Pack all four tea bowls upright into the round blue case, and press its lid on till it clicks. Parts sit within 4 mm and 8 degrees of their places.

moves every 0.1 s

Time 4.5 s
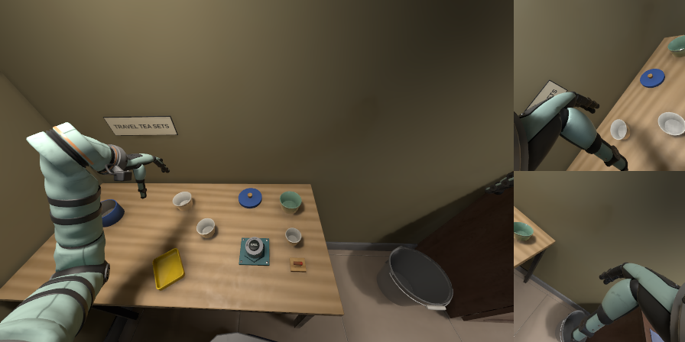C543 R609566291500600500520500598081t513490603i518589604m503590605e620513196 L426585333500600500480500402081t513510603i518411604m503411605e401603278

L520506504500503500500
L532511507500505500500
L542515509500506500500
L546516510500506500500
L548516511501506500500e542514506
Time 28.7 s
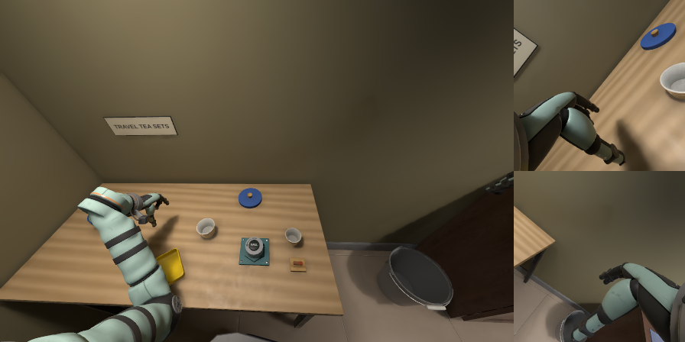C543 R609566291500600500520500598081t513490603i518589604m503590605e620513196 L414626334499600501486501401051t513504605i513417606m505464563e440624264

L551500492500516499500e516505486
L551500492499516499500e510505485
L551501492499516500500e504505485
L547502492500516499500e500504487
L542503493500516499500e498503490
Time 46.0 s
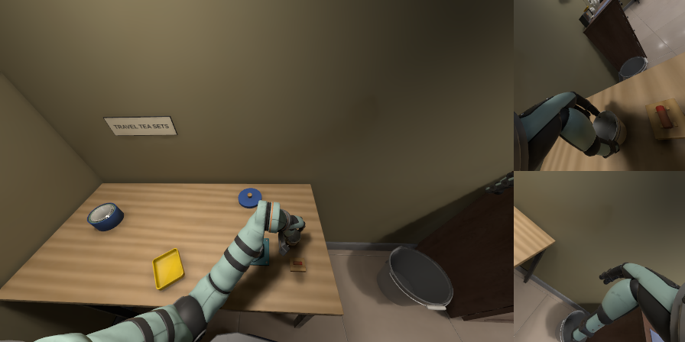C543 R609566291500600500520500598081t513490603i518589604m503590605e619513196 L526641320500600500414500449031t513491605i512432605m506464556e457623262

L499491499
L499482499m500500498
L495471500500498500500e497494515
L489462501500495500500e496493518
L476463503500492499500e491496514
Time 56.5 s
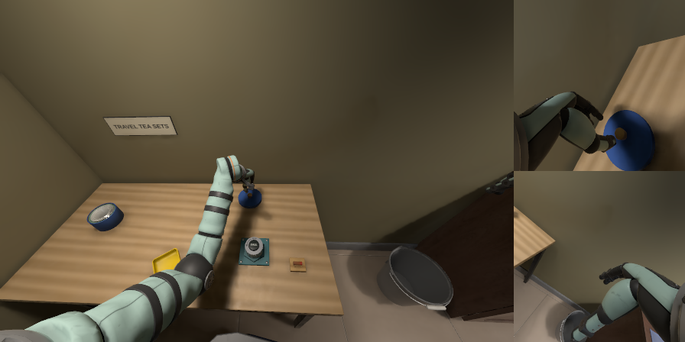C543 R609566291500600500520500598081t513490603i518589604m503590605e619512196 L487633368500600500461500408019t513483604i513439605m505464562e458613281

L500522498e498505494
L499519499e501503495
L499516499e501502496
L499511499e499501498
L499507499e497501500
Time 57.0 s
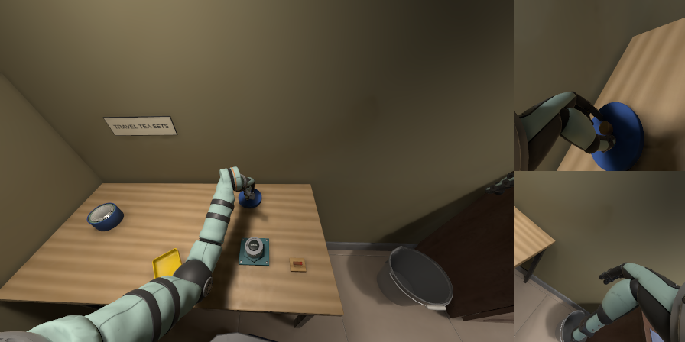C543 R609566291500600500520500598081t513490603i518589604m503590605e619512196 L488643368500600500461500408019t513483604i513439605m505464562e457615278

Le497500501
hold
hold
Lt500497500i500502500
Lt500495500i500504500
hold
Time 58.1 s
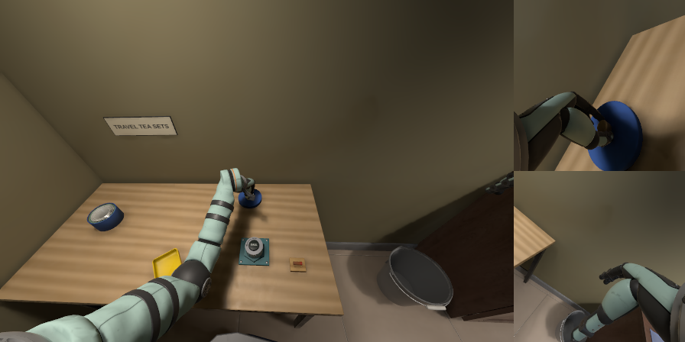C543 R609566291500600500520500598081t513490603i518589604m503590605e619513196 L488644368500600500461500408009t513476604i513444605m505464562e457615278

Lt500502500i500505500
Li500505500
Li500506500
Li500506500
hold
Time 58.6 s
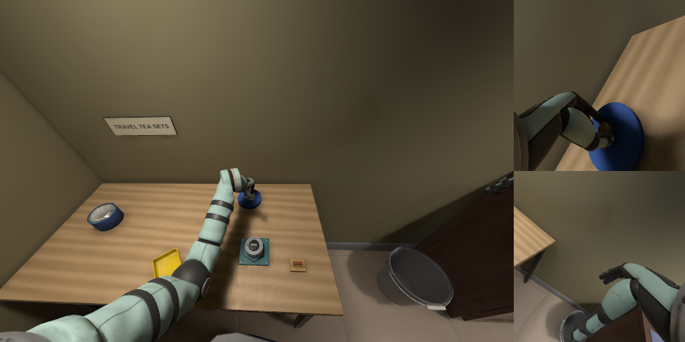C543 R609566291500600500520500598081t513490603i518589604m503590605e619513196 L488644368500600500461500408010t513479605i513449606m505464562e457615278

Lt501492499i501506498
Lt501486497i502510496m500500498
Lt501482495i502513494m500500497
hold
Li502514495m500500497
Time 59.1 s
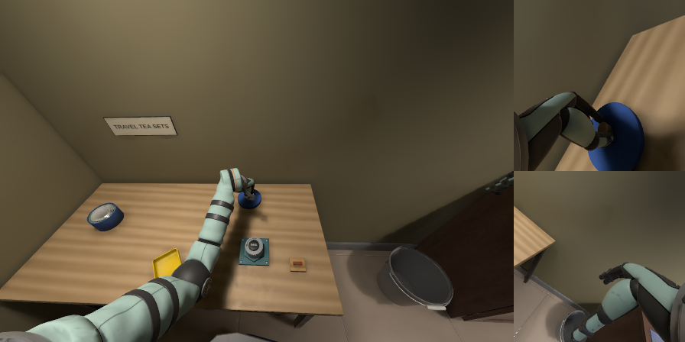C543 R609566291500600500520500598081t513490603i518589604m503590605e619513196 L488644368500600500461500408008t512477605i513451605m505463560e457615278

hold
Lm500500497
hold
L499498500
L499490500t502485496m500500498
L499480499
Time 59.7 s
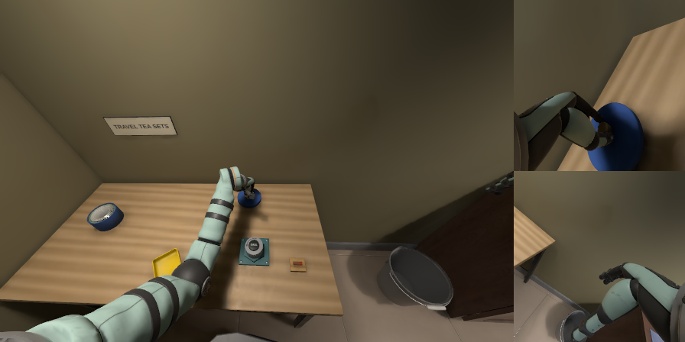C543 R609566291500600500520500598081t513490603i518589604m503590605e619512196 L488642368500600500461500408008t512477604i513451606m505463556e457615279

L498467499500498500500
L495458498500496500500i503515494m500500498e494493512
L483457496500493500500e487495511
L469461495500491500500e481497509
L457474493500491500500m500499499e475501503
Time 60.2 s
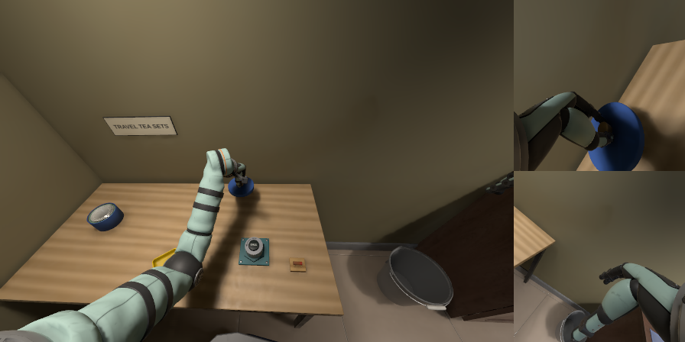C543 R609566291500600500520500598081t513490603i518589604m503590605e619512196 L478621366500600501472501404008t512477605i514451606m505463554e451613283

L448488491500491500500e472506496
L444496490500491500500e472508492
L445498490499490500500e473507491
L445499491499490500500e481506491
L445499491500491500500e487505490
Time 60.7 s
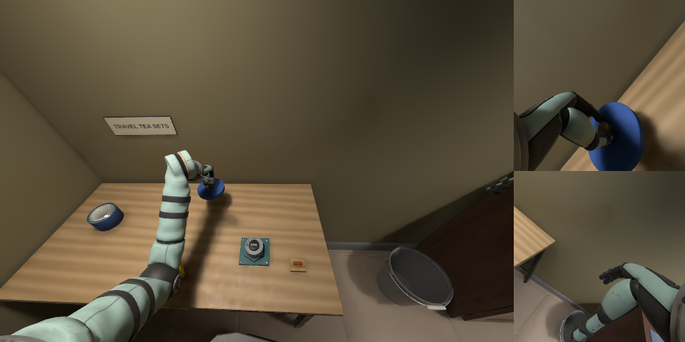C543 R609566291500600500520500598081t513490603i518589604m503590605e619512196 L449620361501600500489500401008t512477605i514451606m505462553e437617279

L445499491500491500500t503484496e491504491
L445500490500490501500e492503494
L445500490500490501500e493502496
L445499490500490501500e493501498
L445499490499491501500e487499499
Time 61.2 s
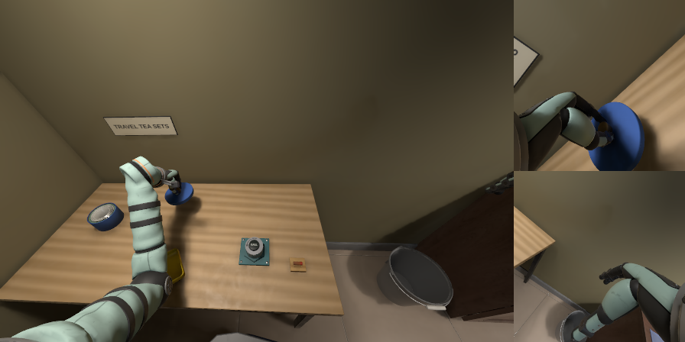C543 R609566291500600500520500598081t513490603i518589604m503590605e620512196 L419620356500600501507501400008t513477605i514451606m505462553e432618275

L445500491499491500500e483497500
L445499491500490500500e490496503
L446499490500490501500
L446499490500490501500
L446498491500490501500e490492508
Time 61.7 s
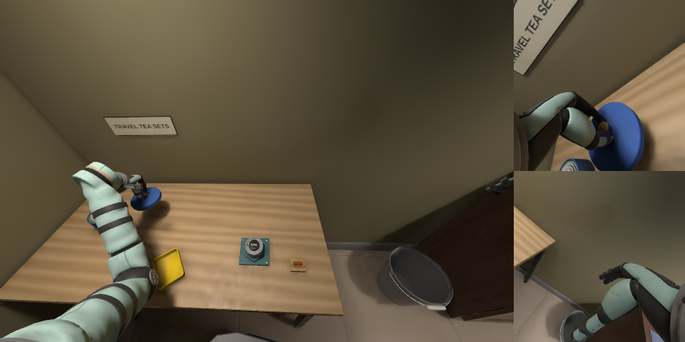C543 R609566291500600500520500598081t513490603i518589604m503590605e620513196 L388620351501600500525500403008t513477605i514451606m505462553e424616276

L446499491500491501500
L446499490500491501500t504484496
L446498490500490501500e484487510
L446498491500490500500e486484514
L450499491500490501500e484484511
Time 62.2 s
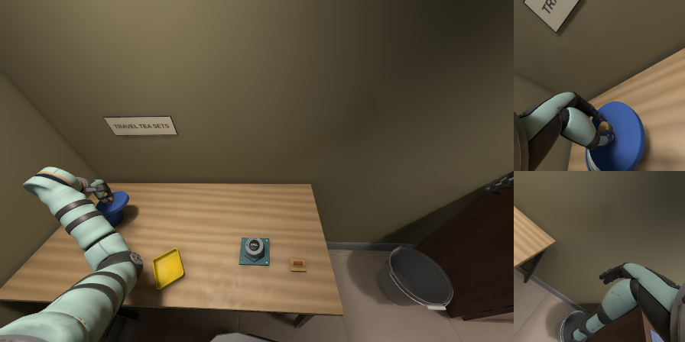C543 R609566291500600500520500598081t513490603i518589604m503590605e620512196 L359620346501600500542500409008t515477605i514451606m505462553e416609281

L456499492500491501500e483485506
L466498494500493501500e486487505
L477498496500494501500e490491503
L489498497e496496502
L497499498e500499501
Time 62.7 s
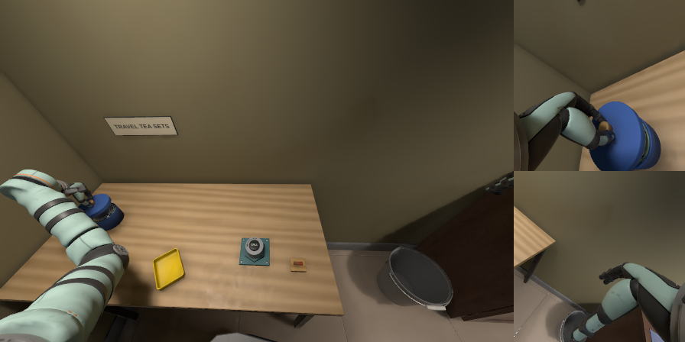C543 R609566291500600500520500598081t513490603i518589604m503590605e620513196 L345620344501600500551500414008t515477605i514451606m505462553e409604283

hold
hold
hold
Lt501484495
L501498499
L502498499
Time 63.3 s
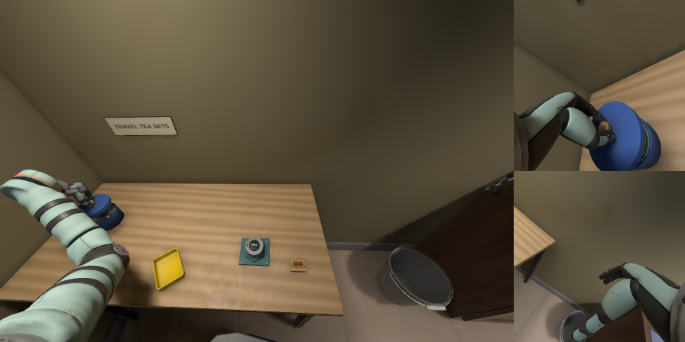C543 R609566291500600500520500598081t513490603i518589604m503590605e620513196 L345621344500600500551500414008t515477605i514451606m505462553e409604283

hold
hold
hold
L499504502499500500500
L498510504498500499500
L498512503496500499500
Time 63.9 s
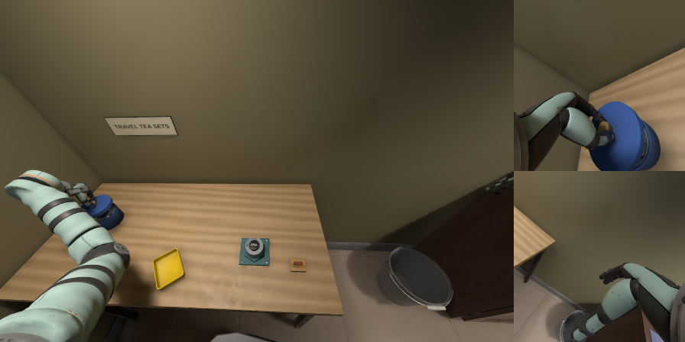C542 R609566291500600500520500598081t513490603i518589604m503590605e620513196 L345623345501600498551498414008t514477605i514450606m505462553e409603284

L498511503496500499500
L499509502497500499500
L500507500497500500500
L500505499
L500504499
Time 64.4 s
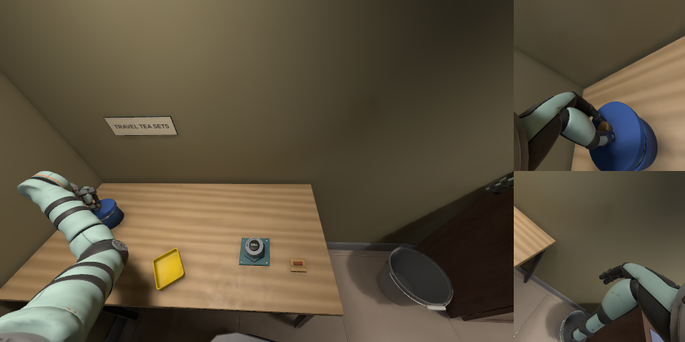C543 R609566291500600500520500598081t513490603i518589604m503590605e620513196 L344629346502600492551492414008t514477605i514450606m505462553e409602285

L501502498
L502500496
L502499496
L502498496
L501499497502500501500
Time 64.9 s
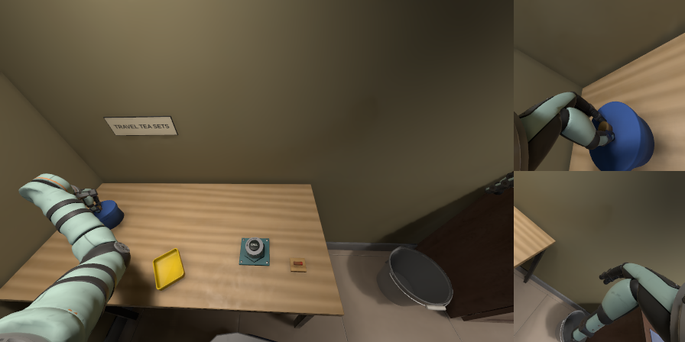C543 R609566291500600500520500598081t513490603i518589604m503590605e620513196 L345630345502600492551493414008t514477605i514450606m505462553e410603284

L501500497504500502500
L501500498504500502500
L501500498503500502500
hold
L500499499
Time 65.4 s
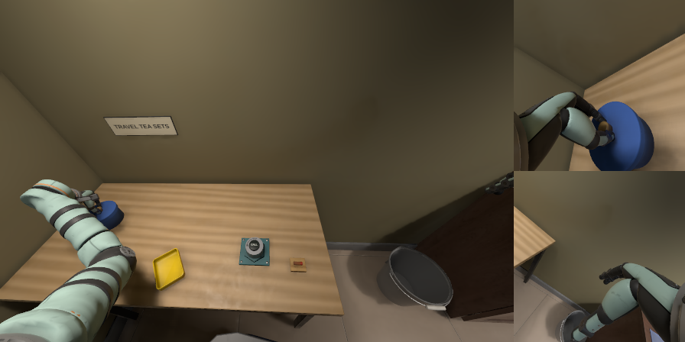C543 R609566291500600500520500598081t513490603i518589604m503590605e620513196 L345631344498600498551499414008t514477605i514450606m505462553e413606283

hold
hold
L500501499
L500504499e499502497
L500505499
L500506499
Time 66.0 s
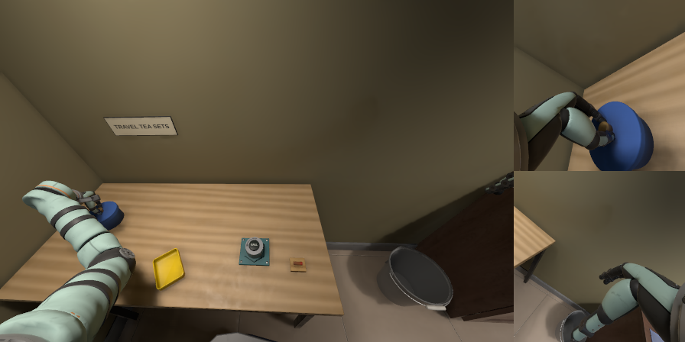C542 R609566291500600500520500598081t513490603i518589604m503590605e620513196 L345632345498600498551499414008t514477605i514451606m505462553e412606283

L500509499
L500512500500500499500
L500515500t500485495
L500518500e506502502
Le506502502
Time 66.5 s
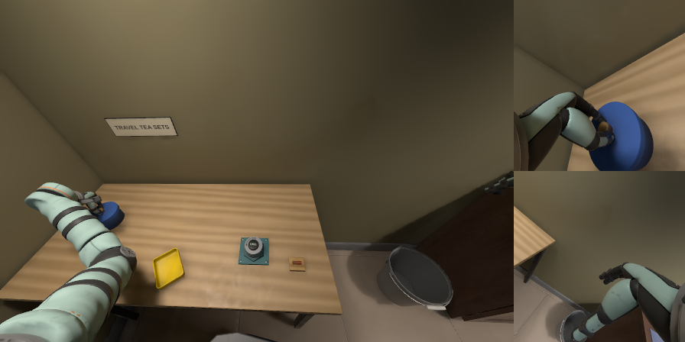C542 R609567292500600500520500598081t513490603i518589604m503590605e619513198 L344633346498600500552501414009t514478604i514451605m505462553e412606285

hold
hold
L499517499
L499516499
L500511499
L500505499
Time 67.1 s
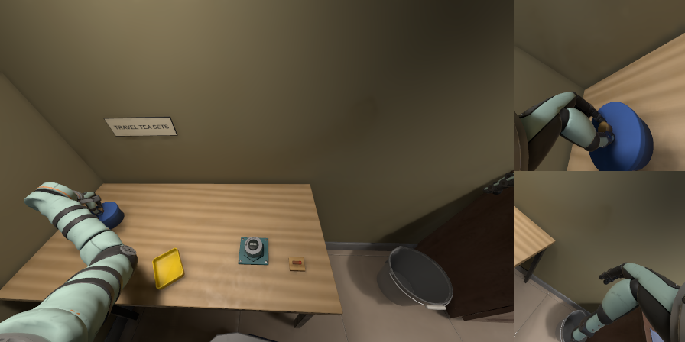C542 R609567292500600500520500598081t513490603i518589604m503590605e619513198 L344633345498600499552500414009t514478604i514452605m505462553e412606285

L500501500
L500497499
L500494499
L500492499
L500492499
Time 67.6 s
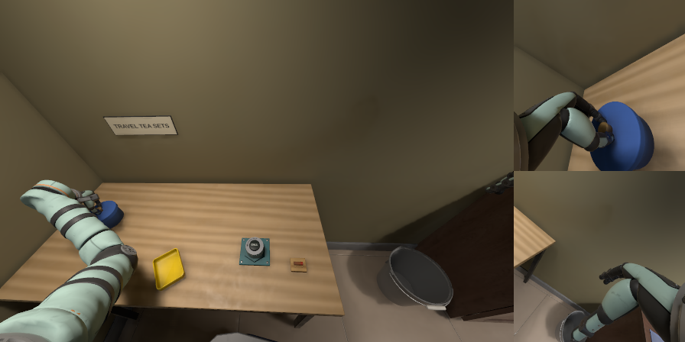C543 R609566291500600500520500598081t513490603i518589604m503590605e620512196 L345631344499600498552499414009t513478604i515451605m505462553e414606284

L501493499
L501494499
hold
hold
hold
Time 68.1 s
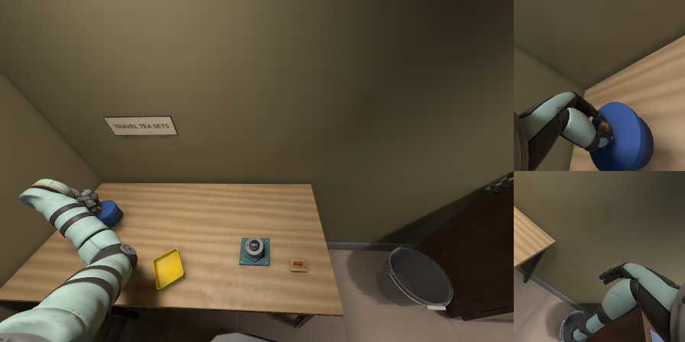C543 R609566291500600500520500598081t513490603i518589604m503590605e620512196 L345631344499600498551499414009t513478604i515451605m505462553e413605284

hold
hold
hold
hold
hold
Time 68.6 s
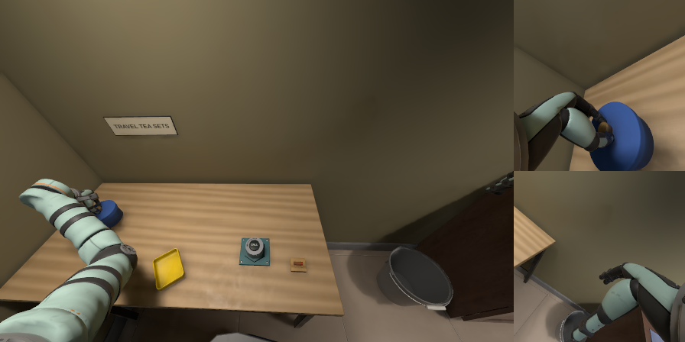C543 R609566291500600500520500598081t513490603i518589604m503590605e620512196 L345630344499600498551499414009t513478604i515451605m505462553e413605284

hold
Lt502484496
L501499499
L501502499
L500502499
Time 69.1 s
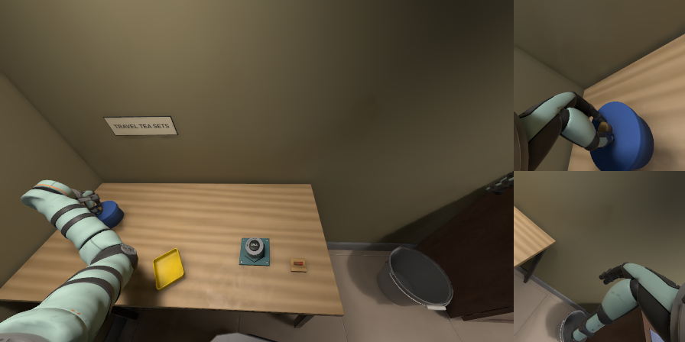C543 R609566291500600500520500598081t513490603i518589604m503590605e620512196 L345632345499600498551499414008t513478605i515451605m505462553e414606284

L500501499t502488497i501511496
Lt500496499i500504499
L501499498t500501500i500499500
Lt500501500i500499500
Lt500502500i500498500
Lt500503500i500498500
L500498499t500505500i500493500m500500501
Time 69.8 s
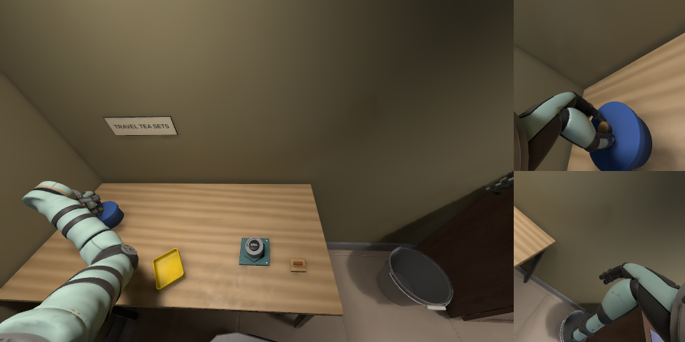C543 R609566291500600500520500598081t513490603i518589604m503590605e620513196 L345632345499600498551499414013t513480605i514448606m505462553e414606284

L500490499t500510500i499484499m500499503
L500480499t500514500i499479499m500502506
L502467497t500513500m500501506e493495501
L505459493t500507500i499492500m500501506e492496499
L514462483501500499500t500502500e496504493
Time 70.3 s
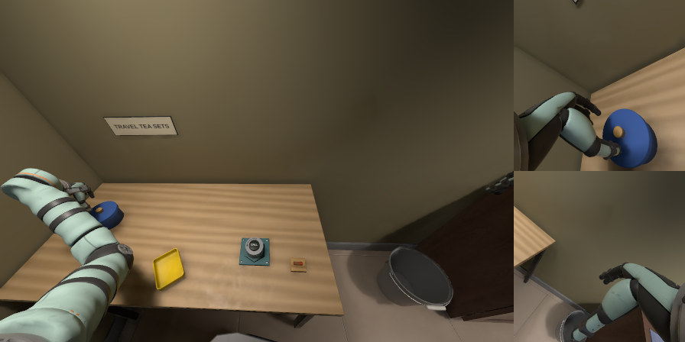C543 R609566291500600500520500598081t513490603i518589604m503590605e620513196 L347618342499600499552500414037t513495605i513427605m505463561e411604284

L522468473e499513485
L525477470m500500501e500517481
L524484471e500516479
L519489477e498511482
L512493484500500498500e498507488
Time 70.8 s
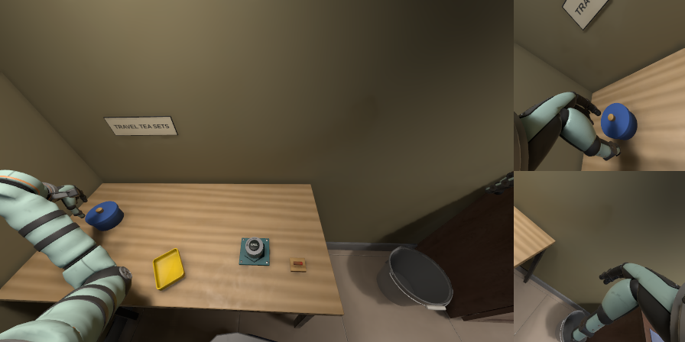C542 R609566291500600500520500598081t513490603i518589604m503590605e620513196 L359608329499600500552500414037t513495605i513427605m505463562e411612275

L506496492e498503494
hold
hold
hold
hold
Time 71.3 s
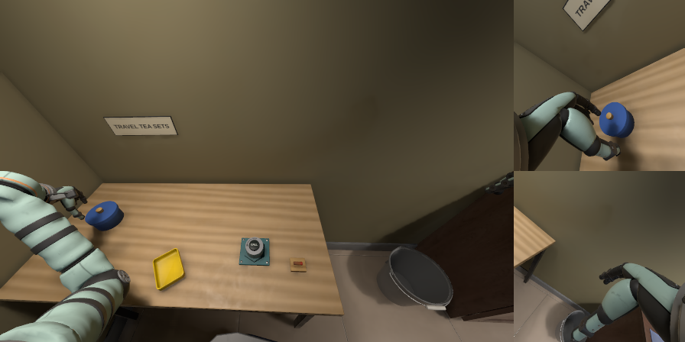C543 R609566291500600500520500598081t513490603i518589604m503590605e620513196 L360607328500600500552500414037t513495605i513427605m505463562e411613273

hold
hold
hold
hold
hold
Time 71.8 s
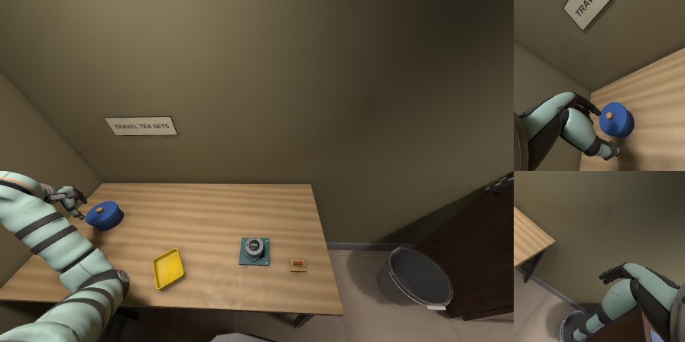C543 R609566291500600500520500598081t513490603i518589604m503590605e620513196 L360608328500600500552500414037t513495605i513427605m505463562e410613273

done
